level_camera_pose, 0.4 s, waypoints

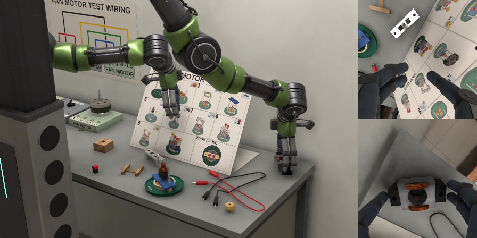R 297 821 1586, 0 100 0, 6 0 -100, 97, tips 0 -57 146, 12 56 147, -12 56 147. L -35 685 1673, 15 99 2, 20 -4 98, 30, tips 0 24 146, 12 -23 146, -12 -24 146. Base. Camera 855, -1 39 92, 100 4 0
R574705647500600500506500400097t500500500i500500500m500500500 L491671668515599502520496598030t500500500i500500500m500500500 B500500500

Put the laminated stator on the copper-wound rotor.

R574705647500600500506500400082t500506499i500493500m500493500 L491671668515599501520496598030
